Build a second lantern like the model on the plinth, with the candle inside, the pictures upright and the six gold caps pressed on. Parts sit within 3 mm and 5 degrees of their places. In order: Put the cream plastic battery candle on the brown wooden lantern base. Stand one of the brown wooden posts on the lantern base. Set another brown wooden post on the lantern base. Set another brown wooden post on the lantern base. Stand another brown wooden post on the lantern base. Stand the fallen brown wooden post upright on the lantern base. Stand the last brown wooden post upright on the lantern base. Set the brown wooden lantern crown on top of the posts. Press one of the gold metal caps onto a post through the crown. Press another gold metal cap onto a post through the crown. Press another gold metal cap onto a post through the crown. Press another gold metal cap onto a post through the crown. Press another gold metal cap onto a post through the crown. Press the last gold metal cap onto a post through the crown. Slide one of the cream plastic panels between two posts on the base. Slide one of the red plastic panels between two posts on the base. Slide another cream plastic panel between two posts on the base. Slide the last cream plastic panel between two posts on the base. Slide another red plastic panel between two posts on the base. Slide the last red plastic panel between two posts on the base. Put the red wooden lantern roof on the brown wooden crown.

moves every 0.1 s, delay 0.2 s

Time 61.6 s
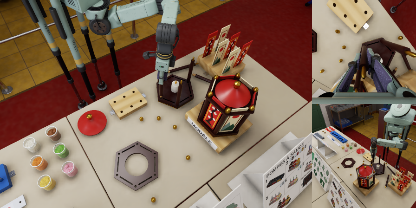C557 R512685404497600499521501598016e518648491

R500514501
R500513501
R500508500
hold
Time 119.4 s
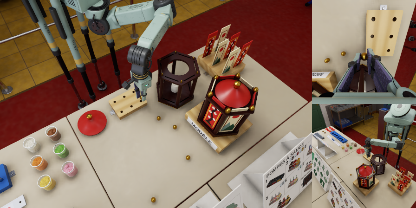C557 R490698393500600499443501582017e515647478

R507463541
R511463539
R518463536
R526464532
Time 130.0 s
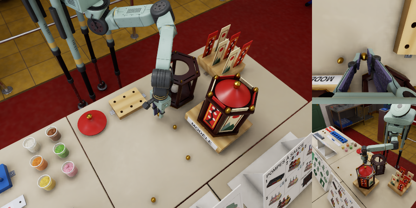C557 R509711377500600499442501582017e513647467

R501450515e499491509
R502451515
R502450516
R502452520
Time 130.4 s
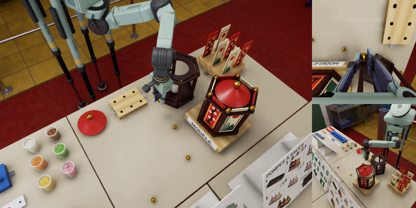C557 R510691382500600499442501582017e513643472

R502455524
R503463531
R504476538
R504494534501499500500
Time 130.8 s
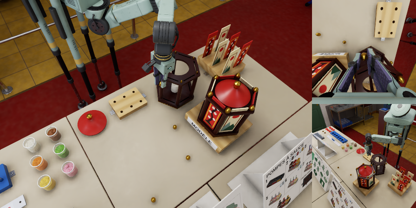C557 R511670391500600500442501582017e510634478

R502511520
R501517507
hold
R500502500
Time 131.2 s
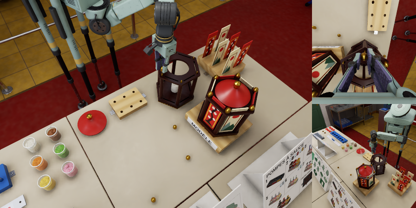C557 R512666403501600500442500581017e511632490

hold
hold
hold
hold
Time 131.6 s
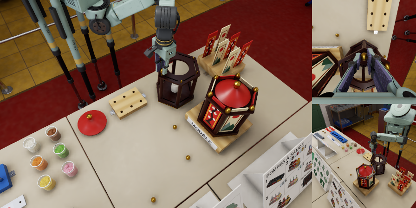C557 R512669404500600500442500581017e511633490

hold
R500506500
R501511501
R501514501
R500514500
R500513500
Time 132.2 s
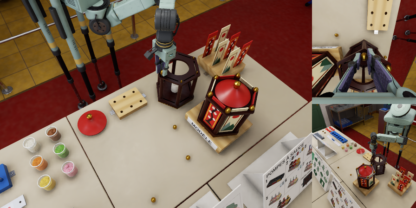C557 R512672404500600501442500581017e512634490

R500511500
R501512500500500500500
R501509500
R501501500
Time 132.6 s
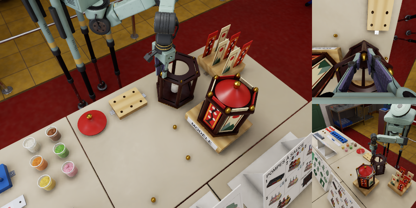C557 R512675404500600500442500581017e513636491

R501495500
R501494500
hold
hold
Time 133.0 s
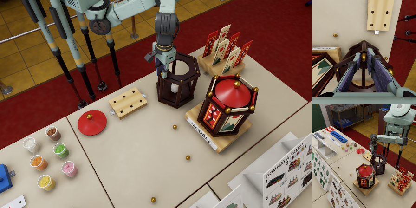C557 R512674404500600500442500581017e513636491

hold
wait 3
R500501500
R500502500
R500502500
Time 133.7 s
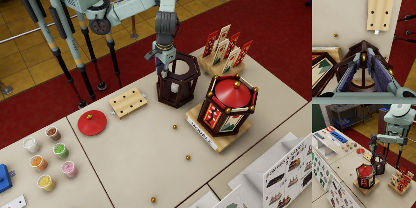C557 R512674404500600500442500581017e513635491

hold
hold
R500500500500500500517
hold
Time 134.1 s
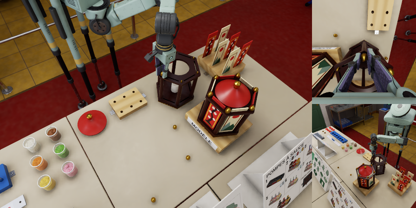C557 R512674404500600500442500581017e513636491

hold
hold
hold
hold
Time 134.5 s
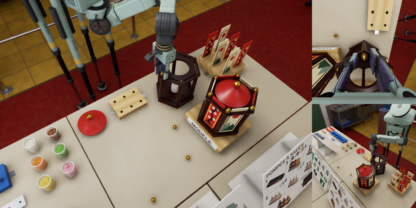C557 R512674404500600500442500581034e513636491

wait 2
R500488500
R501476498
R506474485
R511484471
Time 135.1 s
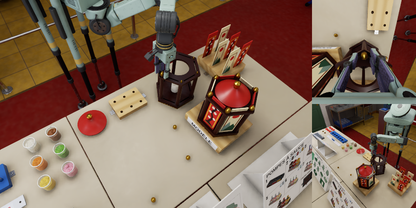C557 R512671404500600500442500581034e512635491

R516502459
R517517455
R517530457
R515539462
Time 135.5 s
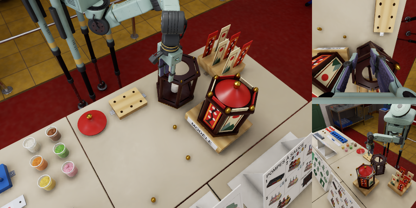C557 R517667391499600500442499581034e510634479

R513546468
R511549472
R511551473
R510551474
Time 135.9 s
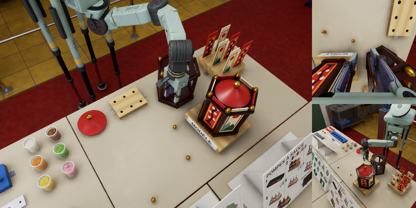C557 R523683376499600501442499581034e509642464

R509550476
R508548480
R506542487
R502532494
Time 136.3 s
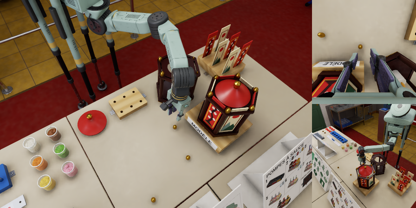C557 R527703366500600501442499581034e509653454

R501517499
hold
hold
hold
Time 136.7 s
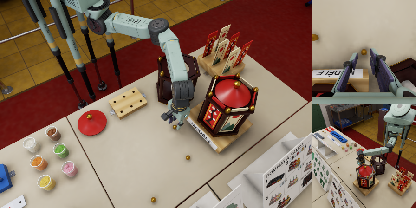C557 R528714364500600500442500581034e509659452

hold
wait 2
Re498493500
Re496486500
R500500499e494482499
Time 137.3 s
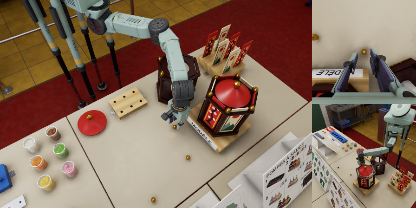C557 R528714364500600500442500581034e509659452

Re492478499
Re491478498
Re490479498
hold
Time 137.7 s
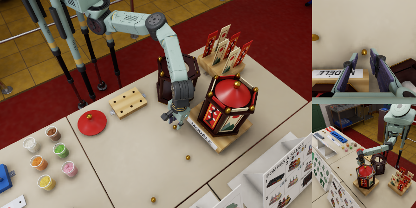C557 R528714364500600500442500581034e507652452

hold
hold
R501508501e500500501
R500516501
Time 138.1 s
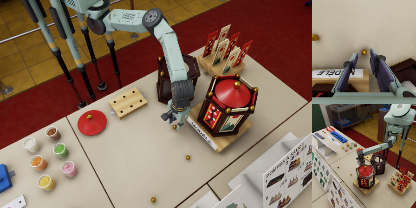C557 R528714364500600500442500581034e505647451

R500521500
R500520500
R500512500
hold
